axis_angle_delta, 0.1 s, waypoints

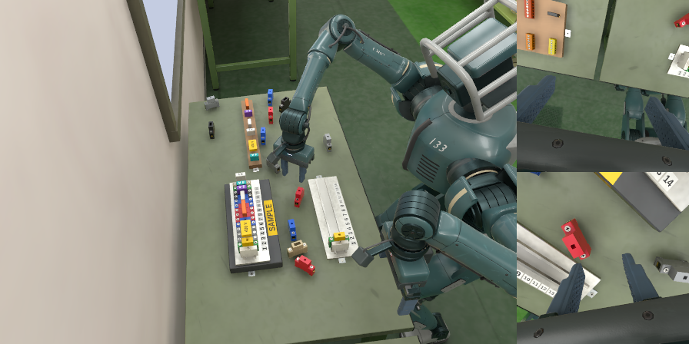R 461 -78 82, 1 0 -100, 80 -60 0, 47. L 338 401 279, 0 -1 -100, -1 -100 1, 110. Base. Camera 582 780 1028, -1 -68 -73, -99 9 -7

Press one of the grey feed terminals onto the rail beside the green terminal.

right position: 2.5 -5.3 0.0; rotation: -0.05 0.03 -1.00 8.5
left position: 0.0 0.0 0.1; rotation: 0.71 -0.09 0.70 0.7
base: 0.0 0.0 0.0
